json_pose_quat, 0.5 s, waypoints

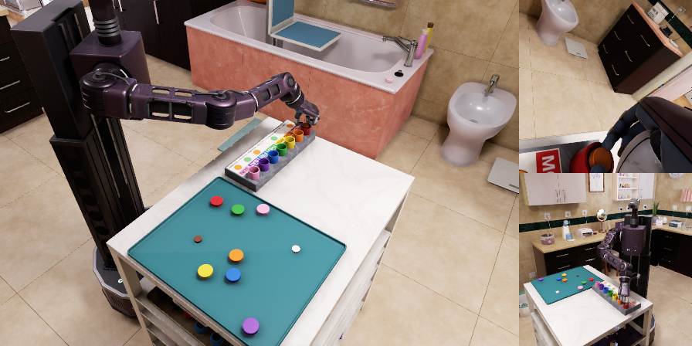R 633 103 63, 1 0 -100, 98 22 1, 10, tips 14 21 91, 15 50 92, 5 37 57, -8 35 50, -18 34 46. Base. Camera 559 -996 823, -6 74 -67, 100 9 1
{"arm": {"position": [0.633, 0.103, 0.063], "rotation": [0.001, 0.625, 0.781, 0.004], "gripper": 0.010, "thumb": [0.014, 0.021, 0.091], "index": [0.015, 0.050, 0.092], "middle": [0.005, 0.037, 0.057], "ring": [-0.008, 0.035, 0.050], "little": [-0.018, 0.034, 0.046]}, "base": [0.000, 0.000, 0.000]}

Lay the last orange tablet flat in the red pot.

{"arm": {"position": [0.636, 0.101, 0.063], "gripper": 0.006, "thumb": [0.014, 0.023, 0.090], "index": [0.016, 0.046, 0.090]}}
